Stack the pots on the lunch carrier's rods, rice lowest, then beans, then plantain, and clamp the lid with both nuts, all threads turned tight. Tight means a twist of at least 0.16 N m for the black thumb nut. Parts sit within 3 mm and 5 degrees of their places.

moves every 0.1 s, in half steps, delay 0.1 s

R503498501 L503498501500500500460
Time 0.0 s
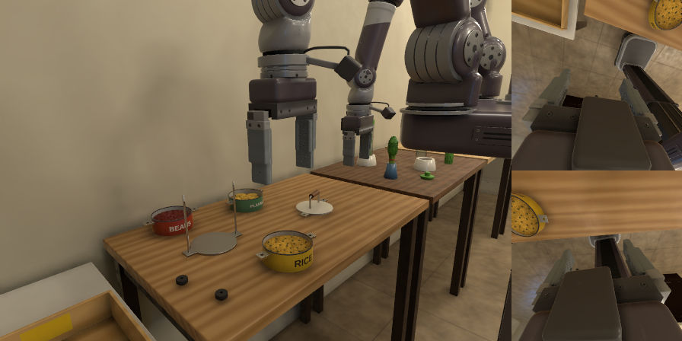C516 R571560469500600500567500574094e597438471 L507536361501600500568499573094e548427383

R501502506 L504504507500502500460
R496508514 L507512517500506500460
R490520531500498500500 L512524530500514500472
R482532549500496500500 L519538545500524500500
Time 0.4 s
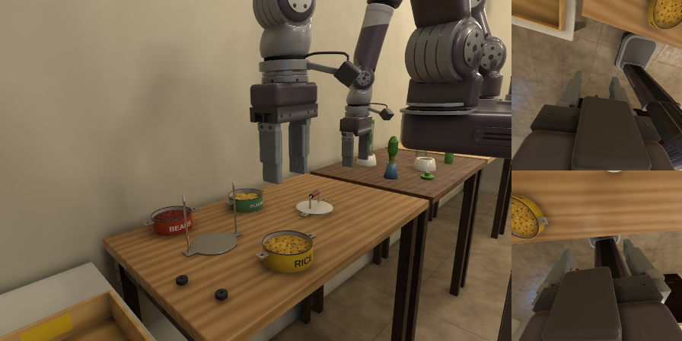C516 R569562472501600500567500574094e595440473 L509539364501600500572499570025e547427384

R477542564500496500500 L522550559500530500500
R473548573501496502500 L524558567500536500500
R471550579501496502500 L525560568501538502500
R470552580501494502500 L527560567501538502500
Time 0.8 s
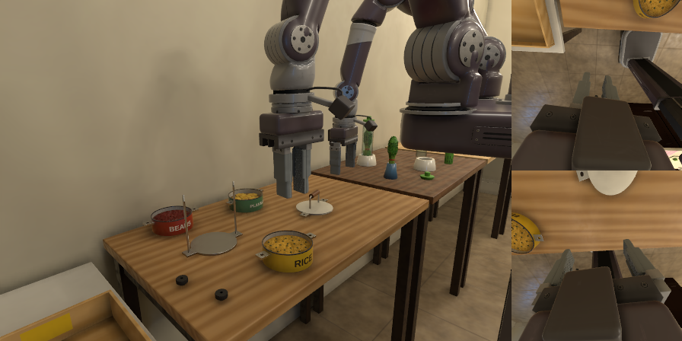C516 R563572487501600499564500576094e588450484 L513552378501600500587499549026e542431388

R471552581501494502500 L527560567501538502500
R472552580501494502500 L527560567500538500500
R473550578 L527560567500538500500
R472550576501496502500 L527560567501538502500
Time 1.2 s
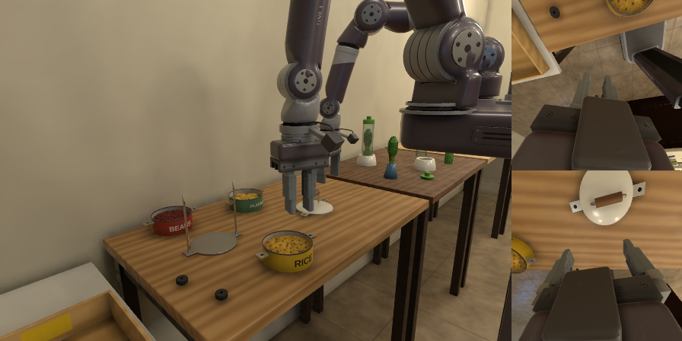C516 R556584504501600499561500579094e583463496 L519565393501600499598499522026e533440395

R474544568503496501500 L527560567501538502500
R479536556503496501500 L527560567500538500500
R486526540 L526560566500538500500
R493514527501498502500 L526560566501536502500
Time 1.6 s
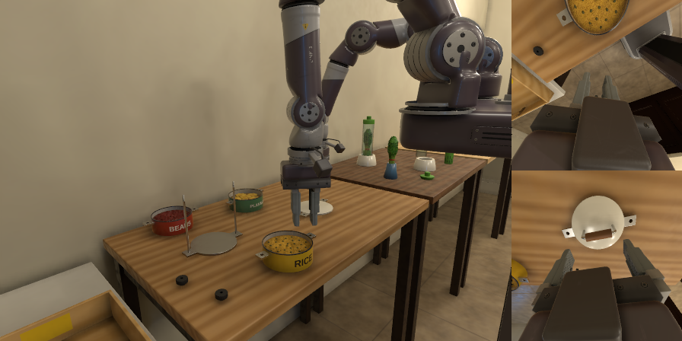C516 R551592516501600499559500581094e582474504 L524579407501600499600499493026e526451407

R499506514 L525560568501536502500
R500500504 L527560567501538502500
L523554561503534501500
L520544551503528501500
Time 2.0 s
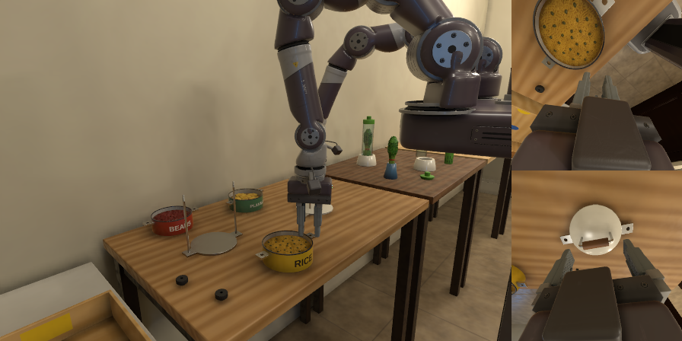C516 R550593518500600500559500581094e582475505 L529592421501600499594499467026e523465423

L516534539502520499500
L510522526502512499500
L506512515501506502500
L503504505501502502500
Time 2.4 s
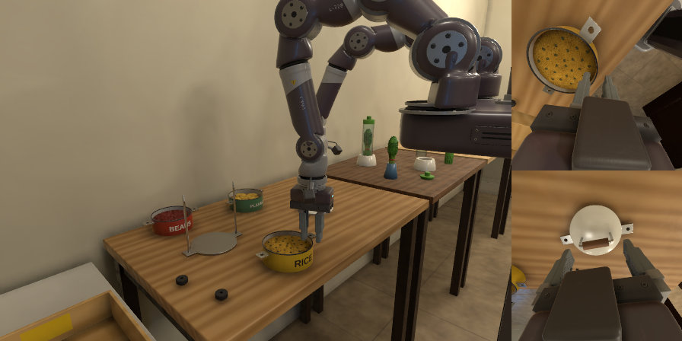C516 R550593518500600500559500581094e582475505 L531598427501600499590499457026e524471431

hold
hold
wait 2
R504498500 L503496501
L504496500
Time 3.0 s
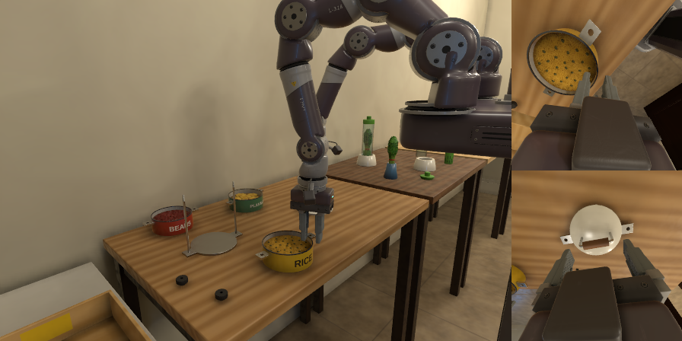C516 R550593518500600500559500581094e582475505 L531598427501600500590499456026e524471431

hold
hold
R502500499
R502512499 L502504499
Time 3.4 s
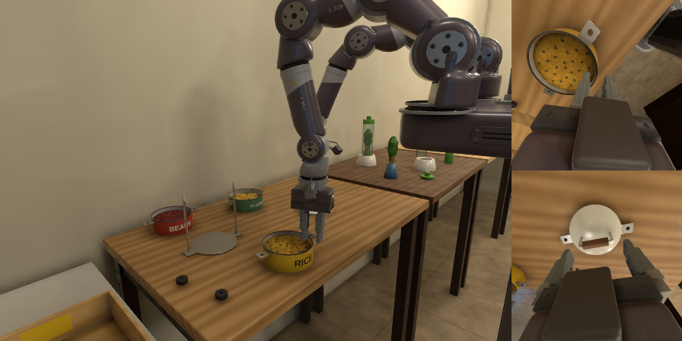C516 R550593518500600500559500581094e582475505 L531598427501600500590499456026e524471431

R501528497 L502512499
R501548497 L502522499
R502562499501500502500 L502528499
R502552499 L502522499
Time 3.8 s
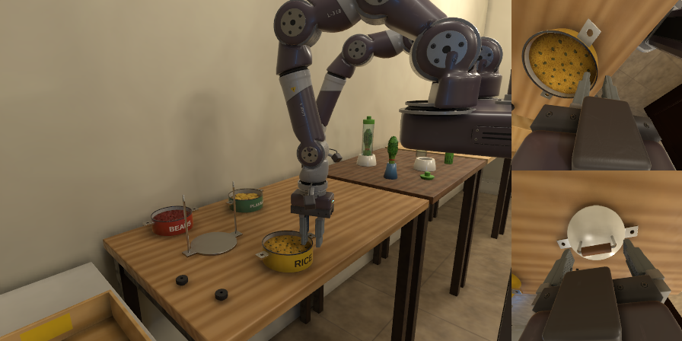C516 R550605518500600500559500581094e580484505 L531603427501600500590499456026e523476431

R502530499 L503512501
R503512501 L504506500
R504504500500500500460 L502502499500500500474
R503500501500502500460 L502500499500498500500
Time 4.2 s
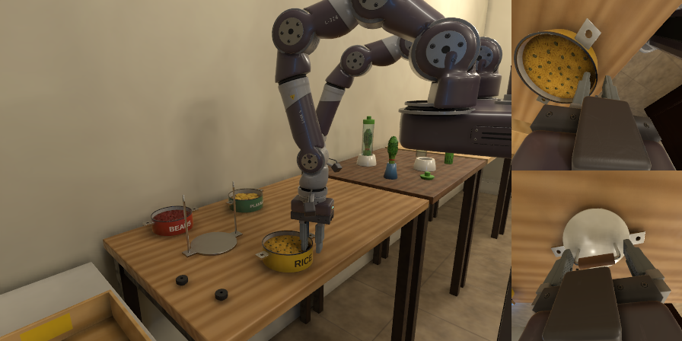C516 R550608518500600500559500581092e580488505 L531605427501600500590499456011e522478431

R500500500500504500460 L503498501500496500500
R500500500501502502490
R502500499501500502490
R504500500500500500490
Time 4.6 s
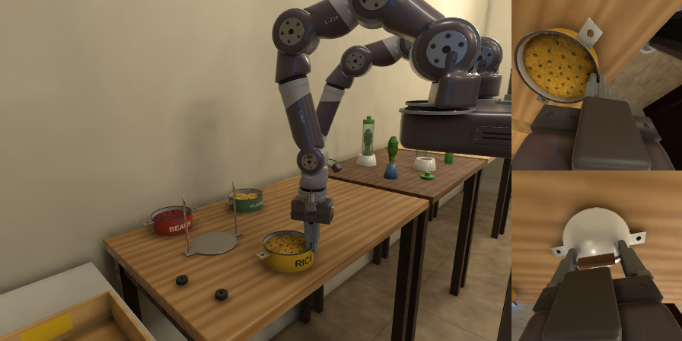C516 R550608518500600500560500580077e580489505 L531605427501600500591499458004e522478431

hold
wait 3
R502488499 L502486499
R501474497 L499472498
R496450493500504500500 L482452501
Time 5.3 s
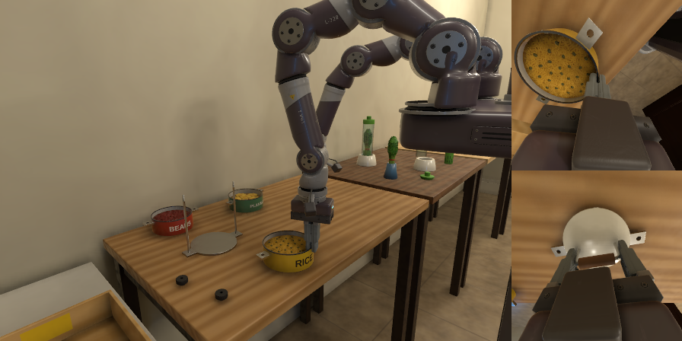C516 R550606518500600500560500580077e580486505 L531602427502600499591498458004e523475431

R494428485500508500500 L463434500502498503500
R484414477500510500500 L440430500
R480408470500512500500 L422438501500496504500
R476406466500514500500 L412444507
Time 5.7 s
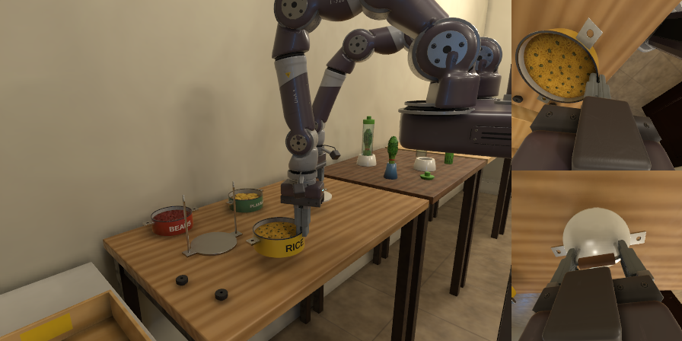C516 R547589513500600500566500575077e581471500 L519589427502600499592498460004e523462425

R474408467500514500500 L408448513502496503500
R474410467500514500500 L412448523500496504500
R477412467498512501500 L419446535500496504500
R481424471498510501500 L428446551503496505500
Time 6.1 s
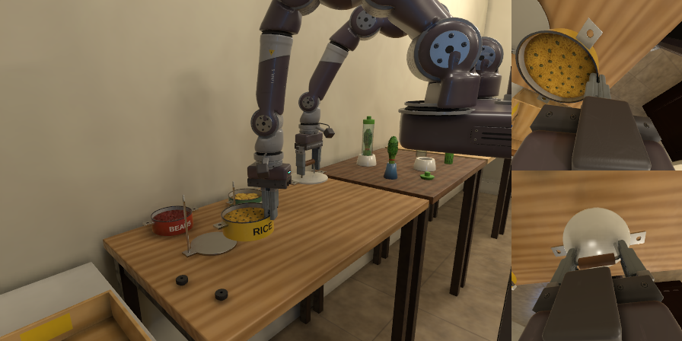C516 R541572506500600501572500569077e583457493 L501580431502600499593498462004e523456424

R485438478500508500500 L436448562503496505500
R489456485500506500500 L443450569
R495474491500504500500 L449456573502496503500
R500488496 L459470565
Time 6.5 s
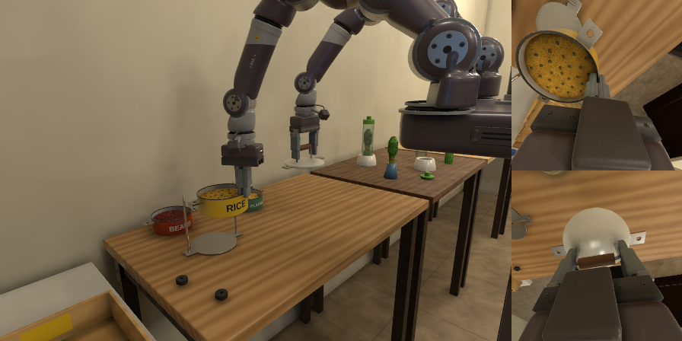C516 R538560502499600501576500565077e585452490 L487570444501600499593499464004e524455430

L467482551503498505500
L479496533
R504496500 L493504516
L500504504
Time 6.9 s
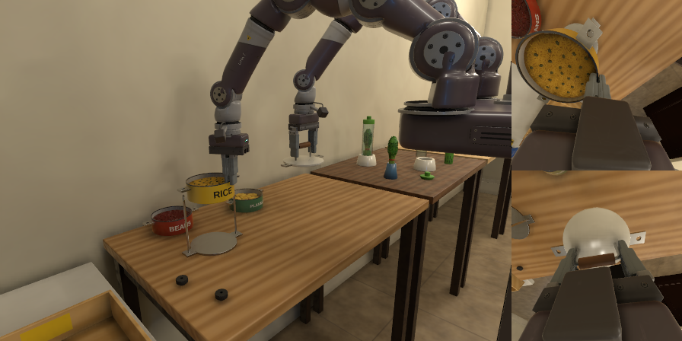C516 R537560502500600501576500564077e585452490 L481568454500600500594500466004e522458434

hold
hold
hold
hold
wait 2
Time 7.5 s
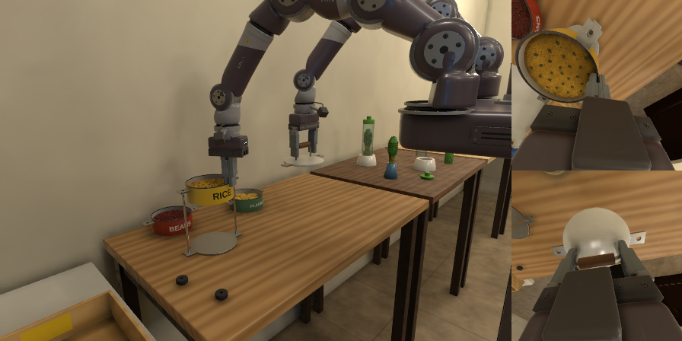C516 R537560502500600501576500564077e585452490 L481569454500600500594500466004e522459434

L504494500
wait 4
L503494501
hold
hold
L503496501
L503502501499500503500
L502506499
L502506499
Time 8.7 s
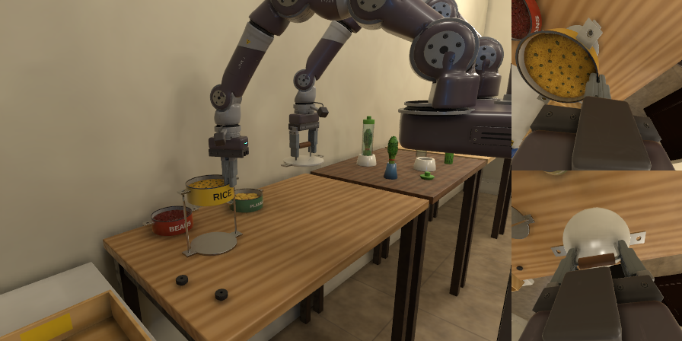C516 R537560502500600501576500564077e585452490 L481570454500600499594500466004e522460434

L503504501
L503504501
L503504501
L503506501
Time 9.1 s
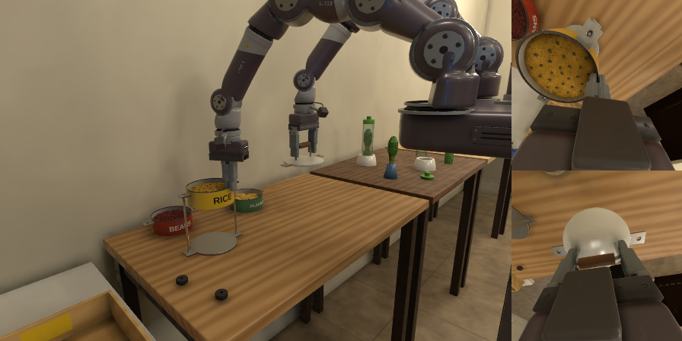C516 R537560502500600501576500564077e585452490 L481573454500600499594500466004e521461435

L503506501
L502504499
L502504499500500504500
L504506500
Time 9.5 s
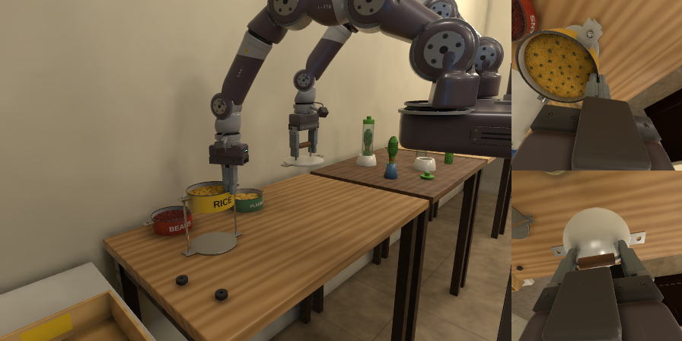C516 R537560502500600501576500564077e585452490 L480575454500600499594500466004e521463435

L504504500
hold
hold
L503494501
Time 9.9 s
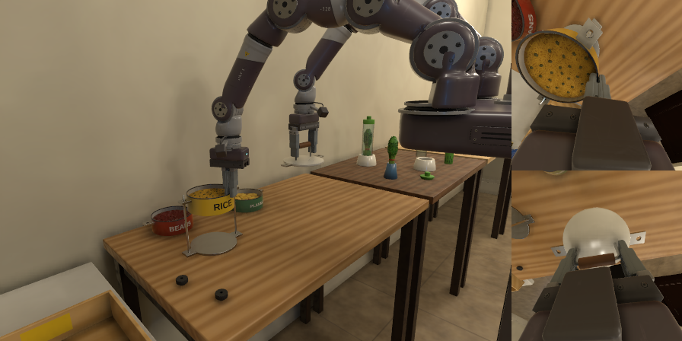C516 R537560502500600501576500564077e585452490 L481577454499600499594501466004e521464435

hold
L503498501
L503504501
L503516501
L503532501
L504548500
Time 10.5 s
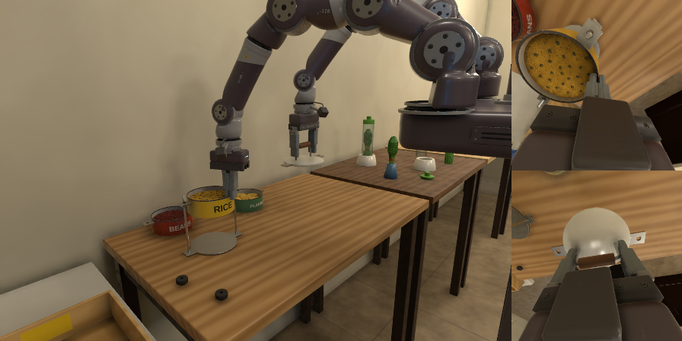C516 R537560502500600501576500564077e585452490 L480580454499600499594501466004e519468436

L502560499502500503500
L502564499
L503556501
L503546501
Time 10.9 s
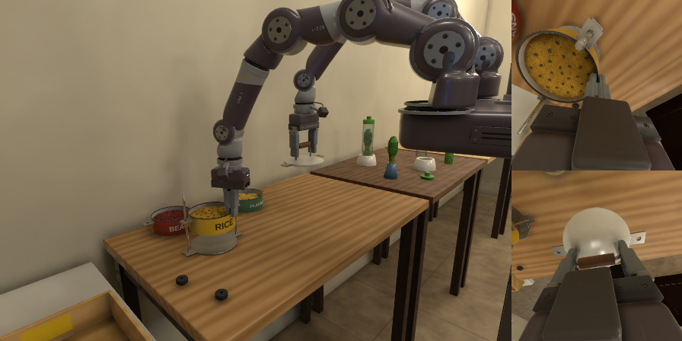C516 R537560502500600501576500564077e585452490 L481595454499600500594501466004e517480437

L503536501
L503524501
L503512501
L502506499
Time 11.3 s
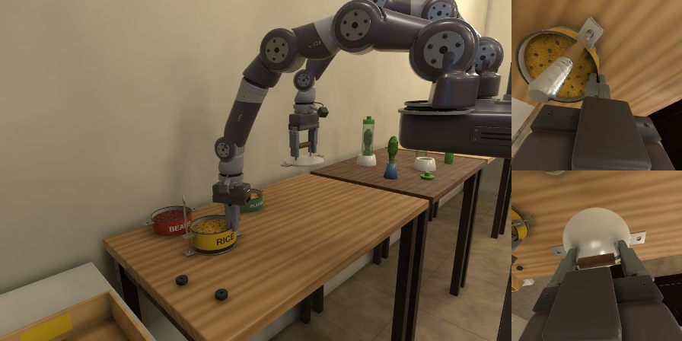C516 R537560502500600501576500564077e585452490 L481603454499600500594501466004e516487437

hold
hold
L503494501501500502522
L503494501500500500500
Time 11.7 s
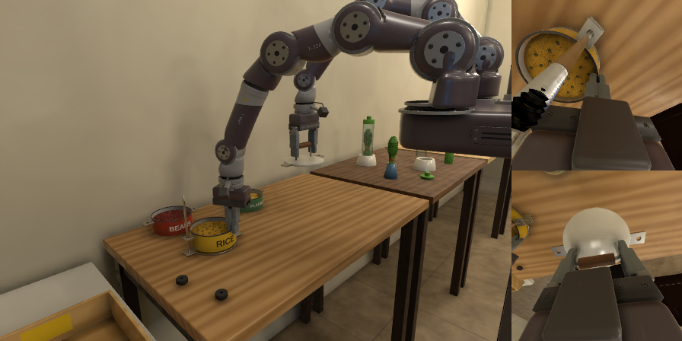C516 R537560502500600501576500564077e585452490 L481603454498600500594501466012e516487437

L504486500
L504476500
L503460501
L505444504
